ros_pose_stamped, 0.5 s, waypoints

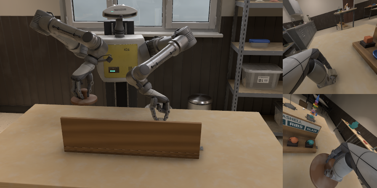R 638 -179 143, 0 0 -100, 64 -77 0, 19, tips 16 32 134, 26 67 135, 7 69 135, -11 47 60. L 688 171 28, 33 1 -94, 4 -100 1, 12, tips 15 -29 134, 17 -66 136, 7 -48 70, -11 -45 63. Base. Camera 1836 -20 601, -93 8 -36, 9 100 -1
right_pose: {position: {x: 0.6377, y: -0.1785, z: 0.1433}, orientation: {x: 0.940, y: 0.341, z: 0.001, w: 0.000}}
right_gripper: {position: 0.0190}
right_thumb: {thumb_x: 0.0156, thumb_y: 0.0324, thumb_z: 0.1340}
right_index: {index_x: 0.0257, index_y: 0.0667, index_z: 0.1352}
right_middle: {middle_x: 0.0073, middle_y: 0.0686, middle_z: 0.1352}
right_ring: {ring_x: -0.0108, ring_y: 0.0471, ring_z: 0.0601}
left_pose: {position: {x: 0.6883, y: 0.1709, z: 0.0284}, orientation: {x: -0.985, y: -0.020, z: -0.169, w: 0.000}}
left_gripper: {position: 0.0121}
left_thumb: {thumb_x: 0.0150, thumb_y: -0.0289, thumb_z: 0.1343}
left_index: {index_x: 0.0166, index_y: -0.0661, index_z: 0.1355}
left_middle: {middle_x: 0.0072, middle_y: -0.0482, middle_z: 0.0704}
left_ring: {ring_x: -0.0107, ring_y: -0.0452, ring_z: 0.0627}
base: {forward: 0.0000, left: 0.0000, turn_left: 0.000}

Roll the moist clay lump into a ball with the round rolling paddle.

right_pose: {position: {x: 0.6379, y: -0.1795, z: 0.1428}, orientation: {x: 0.938, y: 0.346, z: -0.001, w: 0.002}}
right_gripper: {position: 0.0042}
right_thumb: {thumb_x: 0.0156, thumb_y: 0.0644, thumb_z: 0.1210}
right_index: {index_x: 0.0229, index_y: 0.0510, index_z: 0.1293}
right_middle: {middle_x: 0.0061, middle_y: 0.0520, middle_z: 0.1275}
right_ring: {ring_x: -0.0108, ring_y: 0.0464, ring_z: 0.0604}
left_pose: {position: {x: 0.6966, y: 0.1714, z: 0.0190}, orientation: {x: -0.999, y: -0.018, z: -0.033, w: -0.001}}
left_gripper: {position: 0.0000}
left_thumb: {thumb_x: 0.0160, thumb_y: -0.0366, thumb_z: 0.1329}
left_index: {index_x: 0.0175, index_y: -0.0590, index_z: 0.1336}
left_middle: {middle_x: 0.0071, middle_y: -0.0482, middle_z: 0.0702}
left_ring: {ring_x: -0.0107, ring_y: -0.0444, ring_z: 0.0632}
